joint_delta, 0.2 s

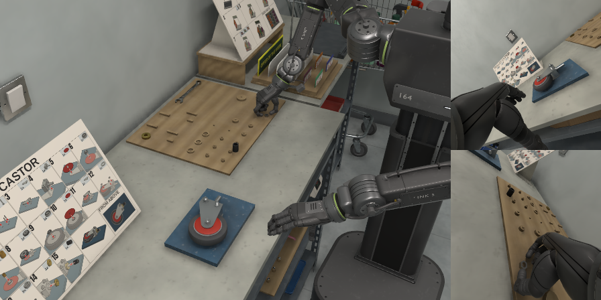R joints 66 143 -140 124 -51 -18 137, 43 -513 11, 0 0 -100, 78 -63 0, 13, tips 14 21 91, 14 57 91, 5 36 62, -9 34 56, -18 33 50. L joints 84 3 -106 64 102 -19 -12, 588 -167 117, 12 -27 -96, -41 87 -29, 81, tips 13 10 103, 18 -89 104, 3 -90 105, -11 -90 102, -24 -88 86. Torso joints 770. Base. Camera 1316 101 938, -68 -41 -61, -52 85 0

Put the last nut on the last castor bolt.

R508493491494500495498501t500500500i499500500m500500500r500500499l500500500 L500501500501500500500500 B500500500
